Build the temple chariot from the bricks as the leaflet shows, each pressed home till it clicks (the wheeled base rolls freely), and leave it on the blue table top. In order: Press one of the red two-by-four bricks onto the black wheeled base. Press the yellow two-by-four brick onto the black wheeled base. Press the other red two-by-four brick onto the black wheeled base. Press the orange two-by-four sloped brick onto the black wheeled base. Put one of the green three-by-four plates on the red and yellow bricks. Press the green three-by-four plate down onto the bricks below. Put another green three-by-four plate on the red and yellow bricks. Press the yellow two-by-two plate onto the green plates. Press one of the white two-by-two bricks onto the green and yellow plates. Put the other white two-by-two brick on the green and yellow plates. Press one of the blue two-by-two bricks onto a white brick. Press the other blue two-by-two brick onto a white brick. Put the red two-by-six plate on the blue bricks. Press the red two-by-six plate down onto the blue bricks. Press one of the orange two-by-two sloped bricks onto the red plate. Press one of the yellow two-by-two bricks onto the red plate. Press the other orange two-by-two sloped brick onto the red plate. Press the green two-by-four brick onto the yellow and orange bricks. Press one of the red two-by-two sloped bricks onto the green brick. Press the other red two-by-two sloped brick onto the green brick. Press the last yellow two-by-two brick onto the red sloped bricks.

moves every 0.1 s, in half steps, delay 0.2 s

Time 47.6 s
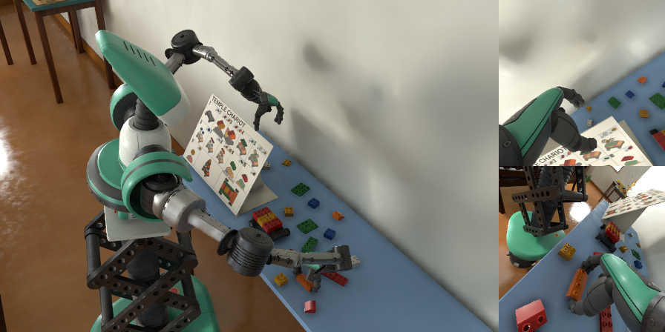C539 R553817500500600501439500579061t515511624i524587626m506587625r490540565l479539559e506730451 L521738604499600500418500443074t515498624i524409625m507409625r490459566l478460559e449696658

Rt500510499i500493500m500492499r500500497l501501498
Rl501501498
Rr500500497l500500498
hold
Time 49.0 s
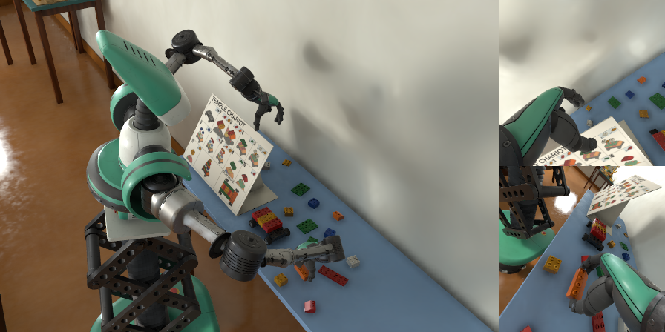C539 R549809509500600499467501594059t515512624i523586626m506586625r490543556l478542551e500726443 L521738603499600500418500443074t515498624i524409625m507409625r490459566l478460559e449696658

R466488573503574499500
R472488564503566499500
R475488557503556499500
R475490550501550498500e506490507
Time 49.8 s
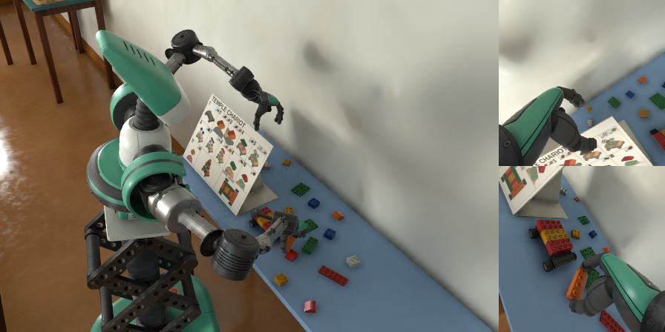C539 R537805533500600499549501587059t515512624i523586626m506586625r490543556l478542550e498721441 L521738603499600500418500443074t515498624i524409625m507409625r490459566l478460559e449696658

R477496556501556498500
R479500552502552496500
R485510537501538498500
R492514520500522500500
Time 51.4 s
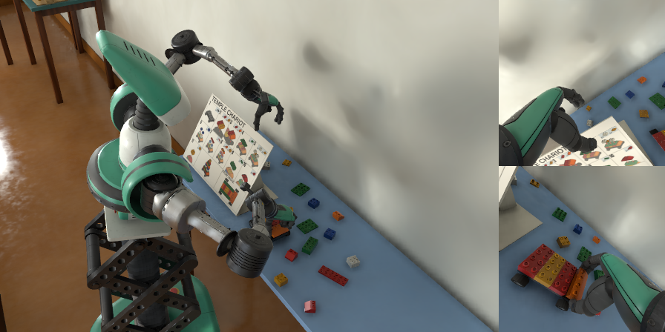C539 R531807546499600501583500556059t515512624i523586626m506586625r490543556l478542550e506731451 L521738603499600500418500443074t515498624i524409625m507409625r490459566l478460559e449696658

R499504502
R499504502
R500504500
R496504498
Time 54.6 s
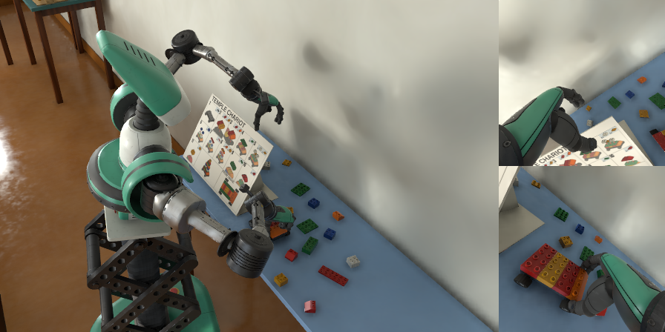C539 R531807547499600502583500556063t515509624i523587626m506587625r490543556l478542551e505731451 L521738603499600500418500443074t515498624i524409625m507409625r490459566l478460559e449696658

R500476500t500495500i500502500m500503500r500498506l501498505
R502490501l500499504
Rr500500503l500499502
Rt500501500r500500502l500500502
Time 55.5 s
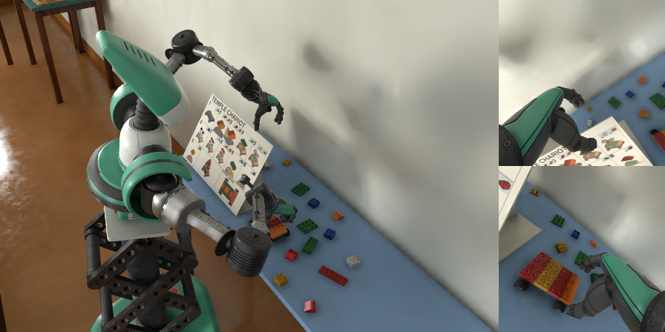C539 R531800547499600502583500556076t515501625i523593626m506592625r490541565l479540558e505728450 L521738603499600500418500443074t515498624i524409625m507409625r490459566l478460559e449696658

Rt500490498i494508498m501467457r500500501
Ri498504499m501488472l500500501
Ri498502499m501497486
Rm500499494
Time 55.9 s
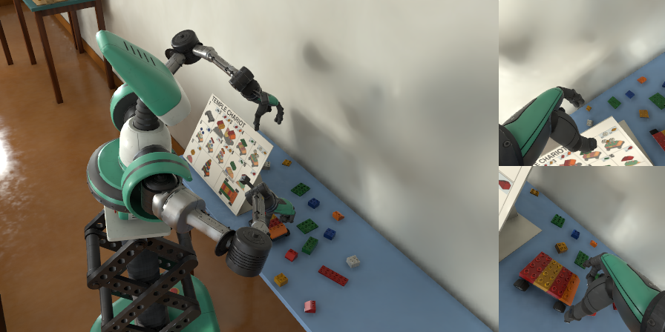C539 R531800547499600502583500556070t515489623i517604624m506545584r490540566l478540559e505728450 L521738603499600500418500443074t515498624i524409625m507409625r490459566l478460559e449696658

Rm500500496l501499501
hold
R500498504t500509502i500497501 L499498502t500499500
R508494523500498500500t500515502i500491501 L496490509
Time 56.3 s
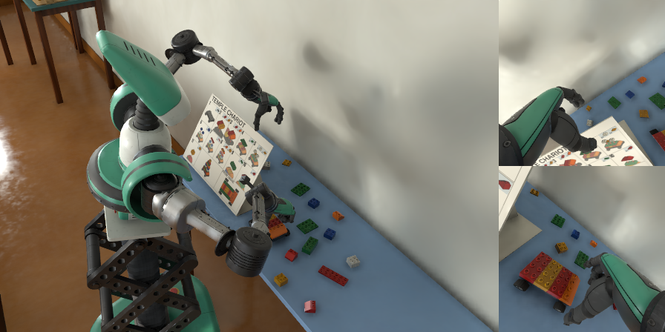C539 R531800547499600502583500556070t515488623i516604624m506544575r490540566l479539560e505728450 L521738603499600500418500443074t515498624i524409625m507409625r490459566l478460559e449696658

R518490546502494501500t500514501i500488501 L494482521
R529484572503492503500t500505500i500491500e538492561 L486486546
R538478593505490504500t500503499i500496498e543490580 L479494567
R546472614506490502500t500506499i500502499r500500499l500500499e544490594 L477500577
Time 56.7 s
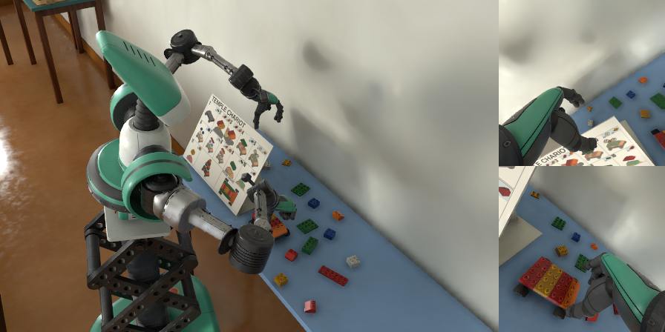C539 R533799551498600503582500557053t515501625i515594627m506544574r490540566l479539560e508729453 L520737605499600500418500443073t515497624i524409625m507409625r490459566l478460559e447696659

R550472622506490502500t500515499i500492501m500500497r500500497l500500498e538494602 L478504569
R549472624507488503500t498500500i499499499m500499500r499500500l500501500e532496608 L484512550
R551472624507488503500t499496500m500500501r500500501l500500501e523498609 L491514529
R551474624507488505500l500500501e514502614 L495510511
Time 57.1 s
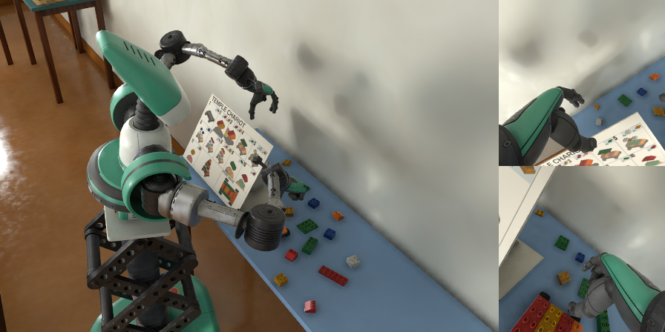C539 R542794576495600506577501564039t515511624i515587626m506544573r490540565l479539559e518726477 L516737620499600500418500443073t515497624i524409625m507409625r490459566l478460559e434701666

R552482623507488505500e504508618
R546516614507490503500 L500500500
R539554596506492500500t499499500
R524586562504494500500
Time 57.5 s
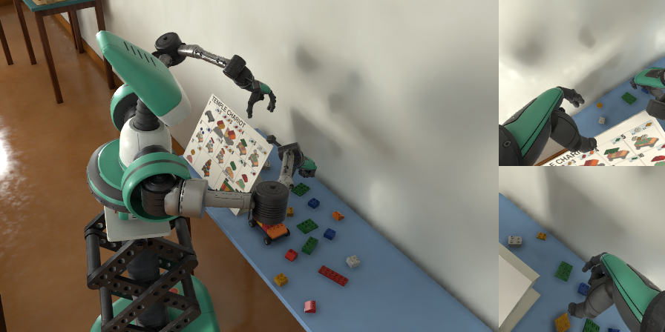C539 R552790601490599509571501570047t514505624i515590624m506544574r490540566l479539560e519728500 L515738623499600500418500443073t515497624i524409625m507409625r490459566l478460559e433702667

R513594531
R505582509501500498500t501500500
R503558499
R502530496
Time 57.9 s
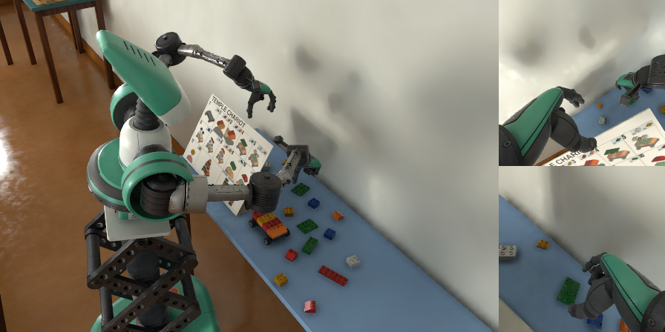C539 R556806613488599511568500573048t513504624i515590624m506544575r490540566l479539560e514739514 L515739623499600500418500443073t515497624i524409625m507409625r490459566l478460559e433702667

hold
hold
hold
hold
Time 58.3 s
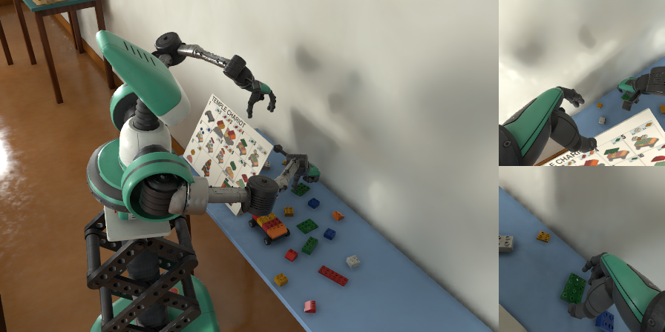C539 R557811613489599511569500573047t514504624i515590624m506544575r490540566l479539560e513741514 L515738623499600500418500443073t515497624i524409625m507409625r490459566l478460559e433702667

R500512500
R502522501e495506511
R499530502
R502526501
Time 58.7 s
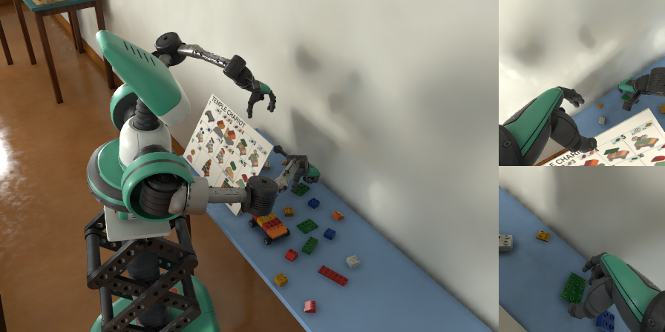C539 R557814613489599511569500573047t514504624i515590624m506544575r490540566l479539560e513742515 L515738623499600500418500443073t515497624i524409625m507409625r490459566l478460559e433702667

R500524500
R500520500
R498514499t499501500
hold
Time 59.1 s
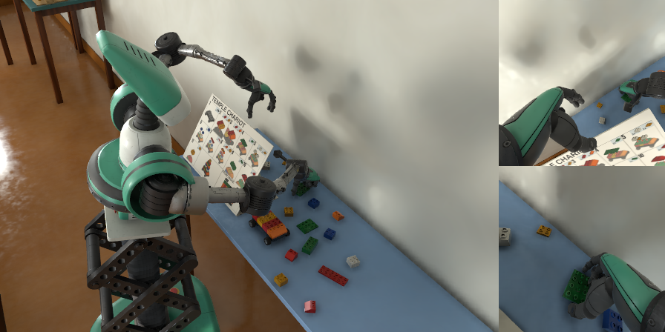C539 R557817613489599511569500573048t514503624i515590624m506544575r490540566l479539560e512744517 L515738623499600500418500443073t515497624i524409625m507409625r490459566l478460559e433702667

Rt498501500
hold
hold
hold
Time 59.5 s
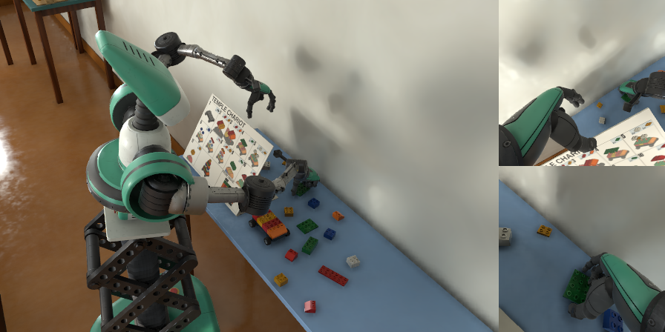C539 R557818613488599510569500573048t513504623i514590624m506544575r490540566l479539560e511744517 L515738623499600500418500443073t515497624i524409625m507409625r490459566l478460559e433702667

Rt502503496i501495492
R501514498t502505493
Ri500496492
Rt501506492i500496492
Rt500506491i500495492
Ri500496495
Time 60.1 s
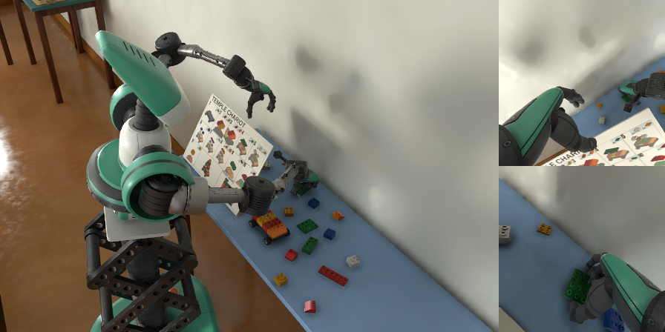C539 R557819613488599510569501573041t515508617i515584616m506544575r490540566l479539560e511744517 L515738623499600500418500443073t515497624i524409625m507409625r490459566l478460559e433702667

Rt499502502i500498503m500500499r500500499
Rt500504504i501494503m500500497r500500497l500500498
R500500500i501494502l501500497
Rt500507498i501493497m500500497r500500497
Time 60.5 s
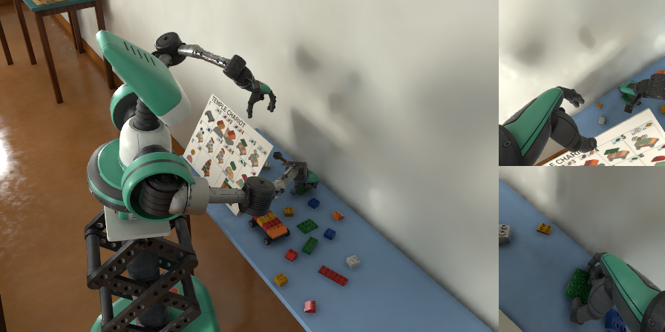C539 R557819613489599511569500573036t515512612i515581612m506544574r490540566l479539560e511745517 L515738623499600500418500443073t515497624i524409625m507409625r490459566l478460559e433702667

R498506499m500500497r500500497l501501497
Rm500500497
Rm500500497r500500497l500500498
Rm500500497r500500497l500500498
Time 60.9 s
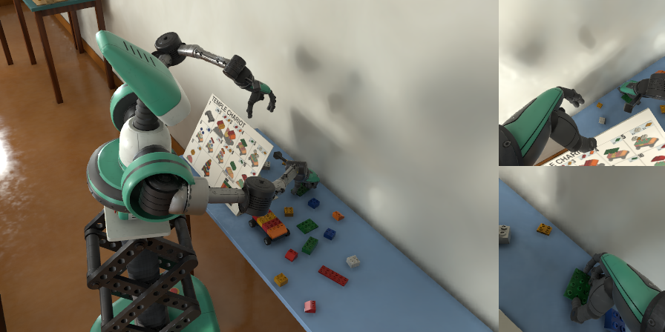C539 R557819613489599511569500573035t515512612i515581612m506544570r491540562l479540556e511745517 L515738623499600500418500443073t515497624i524409625m507409625r490459566l478460559e433702667

hold
R500502500m500500497r499501497l500501498
hold
R500500500t500507500m500500497l500501498
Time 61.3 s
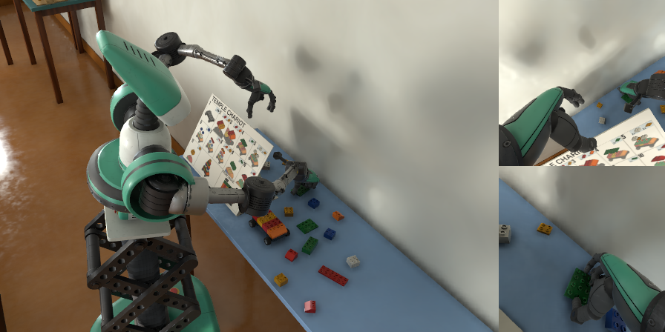C539 R557819613489599511569500573035t515512611i515581612m506544567r491540559l479540554e511745517 L515738623499600500418500443073t515497624i524409625m507409625r490459566l478460559e433702667

R500494500
R500484500m500501498r500501499l500501499
R501468498
R505454493500498500500
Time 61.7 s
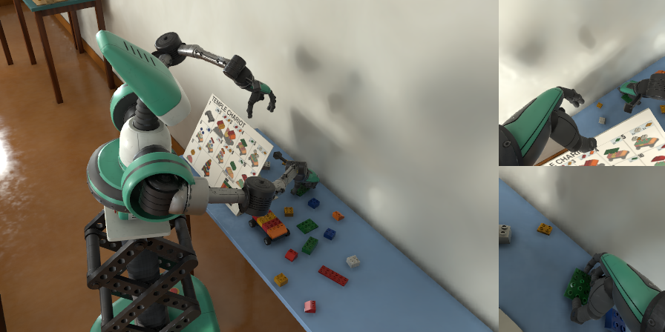C539 R557818613489599511569500573036t515512612i515581612m506544563r490541557l478541551e511744517 L515738623499600500418500443073t515497624i524409625m507409625r490459566l478460559e433702667

R519446469499496502500r500502499
R530446441499494502500e525470439
R531460409500494500500e526472409
R515478389e521478390
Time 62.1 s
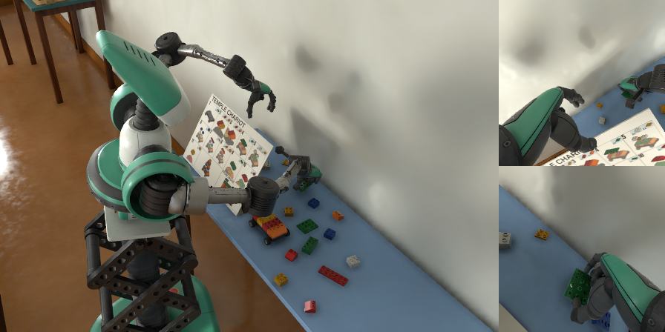C539 R560808607489599510567500574036t515512612i515581612m506545562r490543556l478542551e515739509 L515738623499600500418500443073t515497624i524409625m507409625r490459566l478460559e433702667

R474486390501504503500e511478377
R432486403501512503500
R399482420499516502500
R386484430499520502500
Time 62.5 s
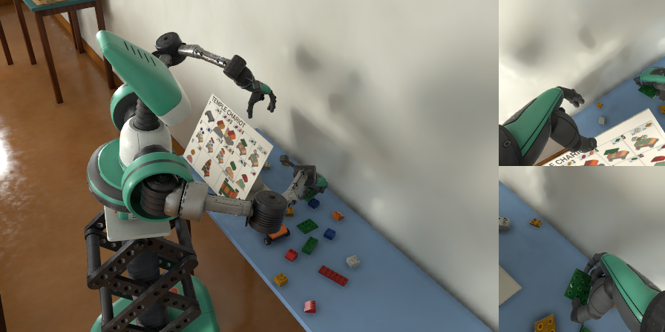C539 R556804586489599511569499573036t515512612i515581612m506545562r490543556l478542551e518735486 L515738623499600500418499443073t515497624i524409625m507409625r490459566l478460559e433702667

R383484437499522502500
R385486442499522502500e480502433
R396488449499518502500e481502447
R408496456499516502500e484506461
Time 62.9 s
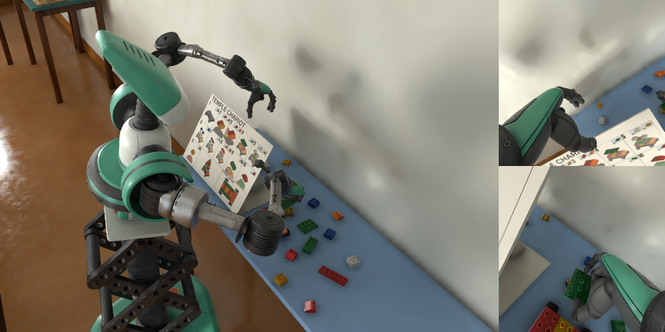C539 R534801573491599513578499562036t515512612i515581612m506545562r490543556l478542551e514735468 L515738623499600500418499443073t515497624i524409625m507409625r490459566l478460559e433702667

R433506468499512502500
R458514481
R482514491499502502500
hold
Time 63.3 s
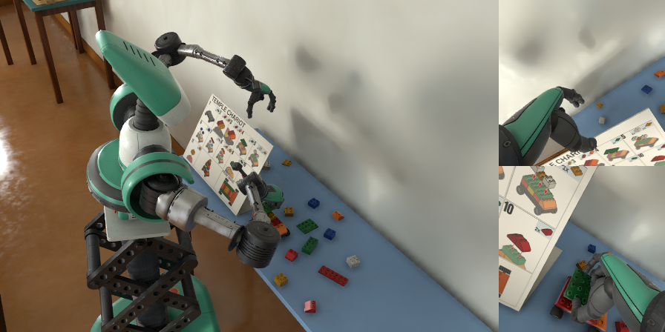C539 R521801566492599514583499555036t515512612i515581612m506545562r490543556l478542551e511736463 L515738623499600500418500443073t515497624i524409625m507409625r490459566l478460559e433702667

hold
hold
hold
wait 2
R498506499501502503500
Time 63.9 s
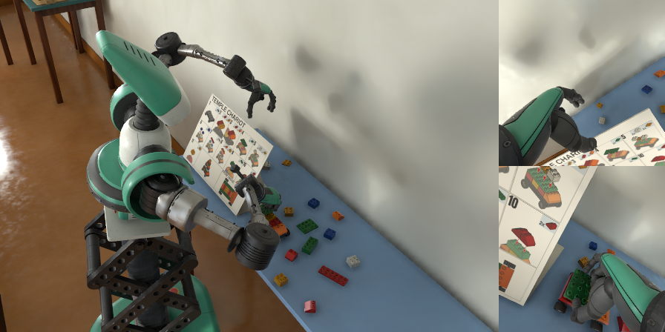C539 R519803566491599514584500555036t515512612i515581612m506545562r490543556l478542551e511737462 L515738623499600500418500443073t515497624i524409625m507409625r490459566l478460559e433702667

R498510499500502504500
R500512500500500506500
R500508500500500504500
R501506498501500503500
R500504500
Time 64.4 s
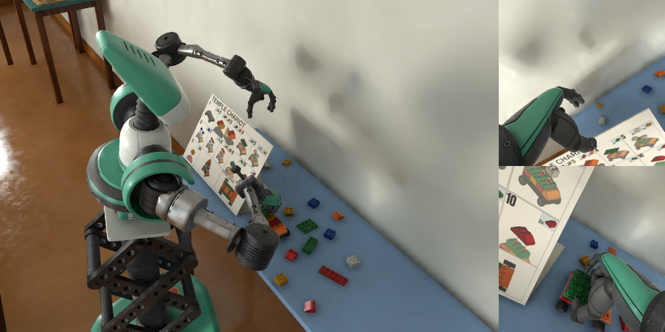C539 R519804566488598514584502555036t515512612i515581612m506545562r490543556l478542551e511738462 L515738623499600500418500443073t515497624i524409625m507409625r490459566l478460559e433702667

R502504501
R500504500
R496504498
R494502498
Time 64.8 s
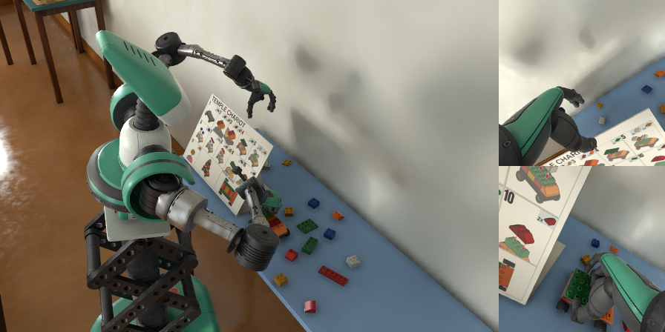C539 R519805566488598514584503554036t515512612i515581612m506545562r490543556l478542551e510738462 L515738623499600500418500443073t515497624i524409625m507409625r490459566l478460559e433702667

R496504498
R500508500
R500518500
R501530498
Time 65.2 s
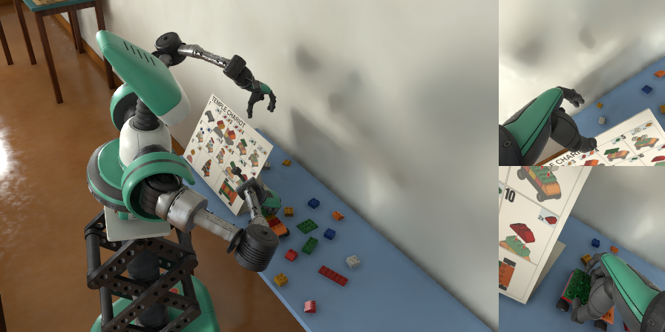C539 R519806566488598514584502555036t515512612i515581611m506545562r490543556l478542551e510738462 L515738623499600500418500443073t515497624i524409625m507409625r490459566l478460559e433702667

R499538497t501508499i500494500
R500542496
R500540496t499507500i500495501m500500501
R502534494t499506501r500500501
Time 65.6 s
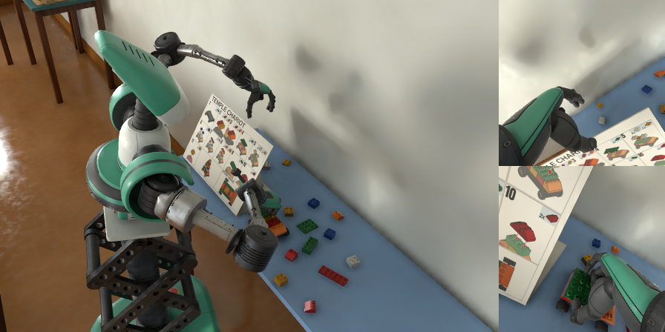C539 R519807566488598515583501555037t516511611i516581610m506545562r490543556l478542551e510740462 L514738623500600500418500443073t515497624i524409625m507409625r490459566l478460559e433702667

R502518494m500500502r500499502l501499501
R503502493e501494498
R502500494m500499502r500499502l501499502
hold
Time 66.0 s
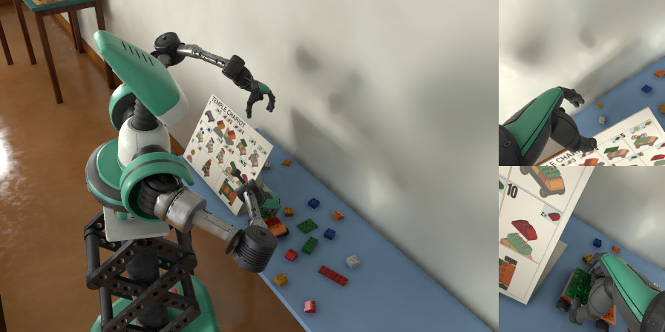C539 R519807566488598515583502555037t517511610i516582610m506545564r490543557l478541551e510740462 L515738623499600500418500443073t515497624i524409625m507409625r490459566l478460559e433702667

R498502499
hold
hold
hold
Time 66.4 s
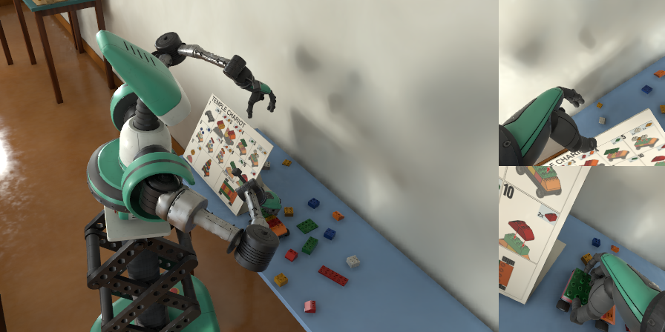C539 R519807566488598514584502555036t516512612i515581611m506544565r490542559l479540553e510739462 L515738623499600500418500443073t515497624i524409625m507409625r490459566l478460559e433702667

hold
R501502498t500504500i500496500m500500501
R501500498t500501500i500499500m500500501
Rt500499501i500500501m500500499
